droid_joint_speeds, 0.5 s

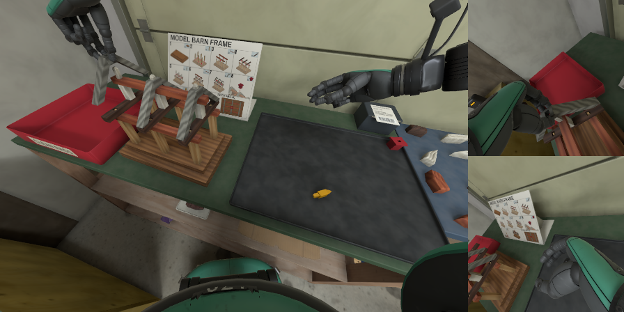R joints 1 139 -17 116 35 32 159, 477 -251 232, 0 87 -49, 94 -16 -29, 30, tips 15 25 125, 24 69 126, 6 69 125, -10 40 66, -21 39 59. L joints 124 36 -100 80 70 -108 98, 592 263 301, 3 4 -100, -44 -90 -5, 15, tips 15 -35 126, 21 -65 128, 3 -65 128, -10 -40 67, -22 -39 59. Torso joints 242. Base. Camera 136 -7 447, 62 -6 -78, -9 -100 1

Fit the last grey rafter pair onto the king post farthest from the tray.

[0.00, 0.00, 0.00, 0.00, 0.00, 0.00, 0.00, 0.69, 0.000, 0.000, 0.000, 0.000, 0.000, 0.000, 0.000, 0.000, 0.000, 0.000, 0.000, 0.000, 0.000, 0.000, 0.000, -0.04, 0.00, 0.00, -0.01, 0.01, 0.02, -0.01, 0.99, 0.000, 0.000, 0.000, 0.000, 0.000, 0.000, 0.000, 0.000, 0.000, 0.000, 0.000, 0.000, 0.000, 0.000, 0.000, 0.000, 0.000, 0.000, 0.000]
